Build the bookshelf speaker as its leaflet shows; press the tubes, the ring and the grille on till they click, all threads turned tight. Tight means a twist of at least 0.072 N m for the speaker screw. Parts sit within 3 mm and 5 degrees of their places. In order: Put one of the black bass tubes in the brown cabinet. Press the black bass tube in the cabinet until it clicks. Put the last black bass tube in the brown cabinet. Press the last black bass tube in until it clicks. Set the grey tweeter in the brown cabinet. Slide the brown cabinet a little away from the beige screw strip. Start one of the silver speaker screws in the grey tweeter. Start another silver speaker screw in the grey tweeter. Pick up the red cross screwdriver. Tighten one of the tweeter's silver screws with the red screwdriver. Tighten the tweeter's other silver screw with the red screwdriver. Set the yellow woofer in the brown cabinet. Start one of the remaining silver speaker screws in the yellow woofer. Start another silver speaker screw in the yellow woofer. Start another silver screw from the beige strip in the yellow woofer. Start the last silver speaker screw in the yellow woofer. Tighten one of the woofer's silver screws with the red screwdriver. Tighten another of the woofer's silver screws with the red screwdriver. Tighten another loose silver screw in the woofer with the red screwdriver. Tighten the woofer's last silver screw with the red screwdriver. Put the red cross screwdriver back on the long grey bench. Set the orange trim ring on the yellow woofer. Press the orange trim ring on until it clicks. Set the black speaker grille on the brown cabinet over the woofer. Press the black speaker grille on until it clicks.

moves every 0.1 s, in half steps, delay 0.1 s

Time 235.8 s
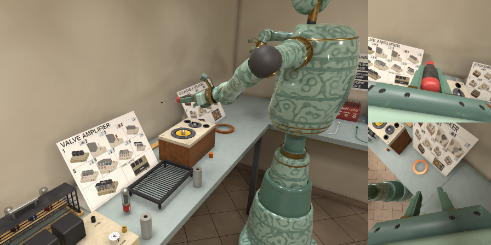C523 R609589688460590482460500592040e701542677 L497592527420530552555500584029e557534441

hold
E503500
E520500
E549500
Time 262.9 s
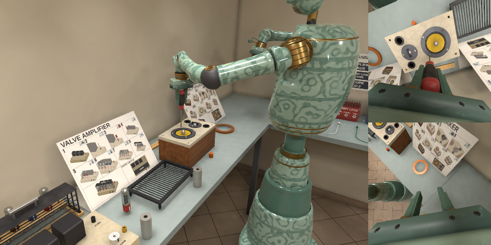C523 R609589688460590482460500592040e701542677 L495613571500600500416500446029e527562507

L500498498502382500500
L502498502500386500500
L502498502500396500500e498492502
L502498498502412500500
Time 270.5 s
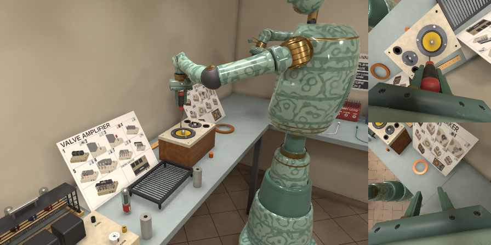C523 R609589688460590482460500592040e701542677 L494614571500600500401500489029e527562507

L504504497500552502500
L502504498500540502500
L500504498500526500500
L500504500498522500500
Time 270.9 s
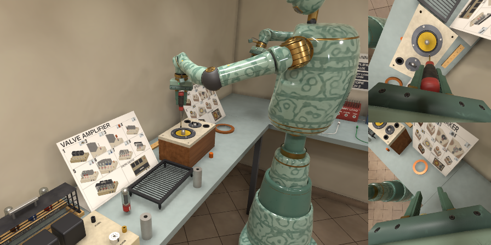C523 R609589688460590482460500592040e701542677 L495614571500600500402500521029e527563507

L500500500500492500500
hold
hold
hold
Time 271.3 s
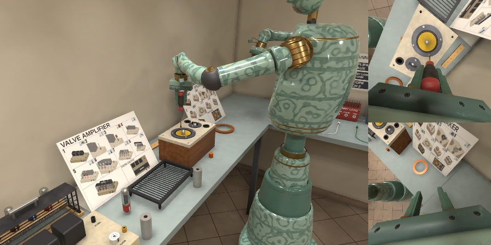C523 R609589688460590482460500592040e701542677 L495614571500600500402500519029e527563507

hold
L500472498
L500446498500494500500
L497442494500476500500
L496454488500456500500
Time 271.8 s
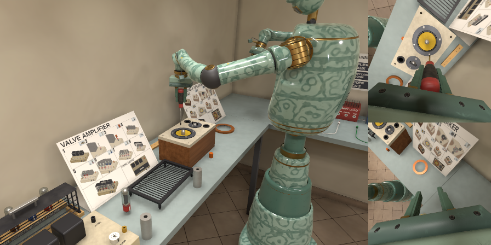C523 R609589688460590482460500592040e701542677 L494608571500600501401500517029e526560506

L491472483500430500500
L488488478500408500500
L484496472502398498500
L484498474502396498500
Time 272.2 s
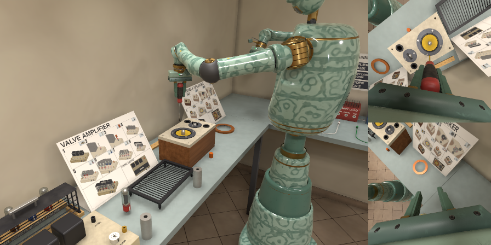C523 R609589688460590482460500592040e701542677 L493602568499600500405499467029e525554504

L486500474502394500500
L484500476500394500500
L486500474500394500500
L486500472502394500500
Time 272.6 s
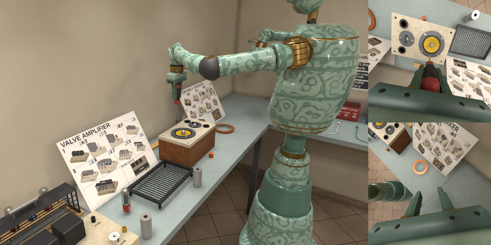C523 R609589688460590482460500592040e701542677 L489602562500600500457500410029e524550500

L486500472502394500500
L486500476500396500500
L486510478500408500500
L489522481502428500500
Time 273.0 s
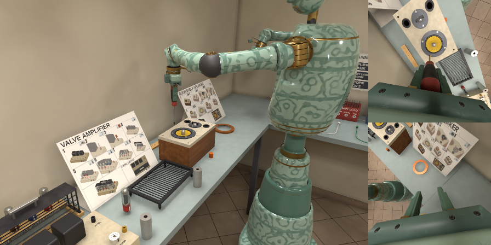C523 R609589688460590482460500592040e701542677 L486603557500600500534500406029e524547496

L494536489500454500500
L497542494500478500500
L502526500500492502500
L502508500
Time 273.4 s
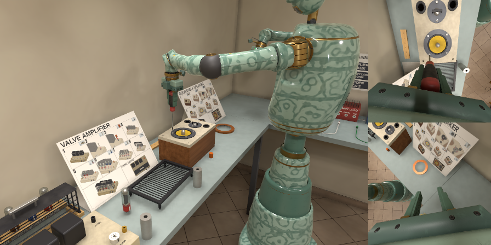C523 R609589688460590482460500592040e701542677 L484610554500600500567500426029e525549495

hold
hold
hold
L502502500
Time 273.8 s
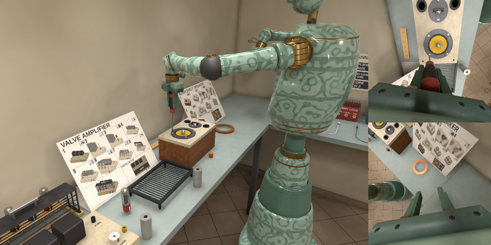C523 R609589688460590482460500592040e701542677 L484611554499600500568500426029e525549495

L502504500
L500506500
L500506500
L502506500
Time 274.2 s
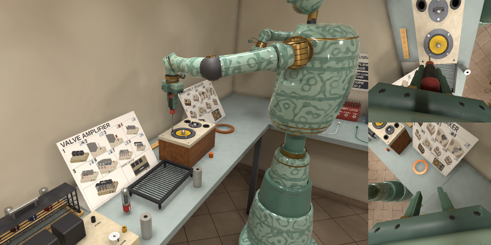C523 R609589688460590482460500592040e701542677 L484612554499600500567500426029e525550495

L502506500
L502504500
L500504498
L500504498
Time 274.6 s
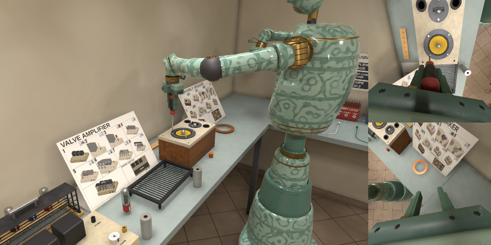C523 R609589688460590482460500592040e701542677 L484613554499600500567501426029e525550495

L500500500
hold
hold
hold
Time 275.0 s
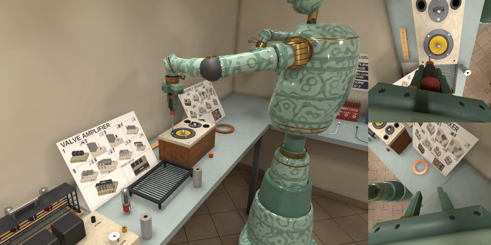C523 R609589688460590482460500592040e701542677 L484613554499600500567500426029e525550495

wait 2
L500502498
L500504498500506500500
L500504498500536500500
L500504500498570500500
L500504500498596500500
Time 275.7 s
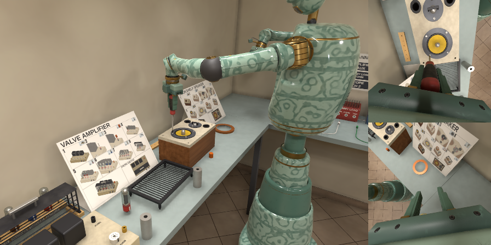C523 R609589688460590482460500592040e701542677 L484613554499600500553501415029e525551495

L500504498498612500500
L502504498498620500500
L500504498498620500500
L498504500498620498500
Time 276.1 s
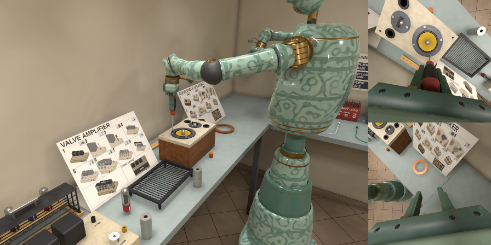C523 R609589688460590482460500592040e701542677 L484613554499600500473500404029e525553495

L498504498498620498500
L500504500498620500500
L504502497498620502500
L500502500498618500500
